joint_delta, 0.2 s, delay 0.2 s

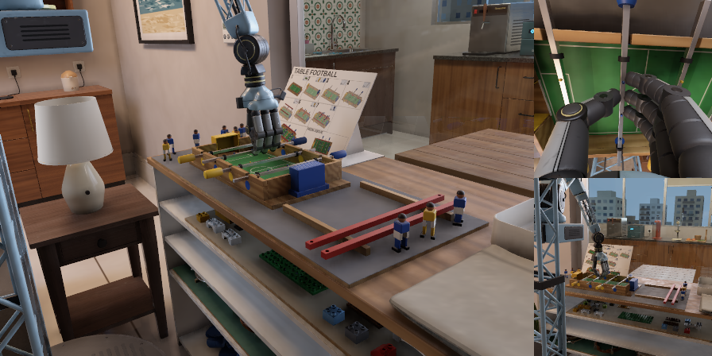R joints -27 60 -24 113 65 18 38, 644 51 78, 2 -7 -100, 6 -100 7, 2, tips 0 -14 175, 30 10 178, 0 10 178, -30 11 178. Torso joints 731. Base. Camera 53 -1098 420, 44 84 -32, 88 -48 -6

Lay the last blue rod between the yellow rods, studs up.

R505503506499504494495498t500526487i500485493m500484493r500486494 B500500500
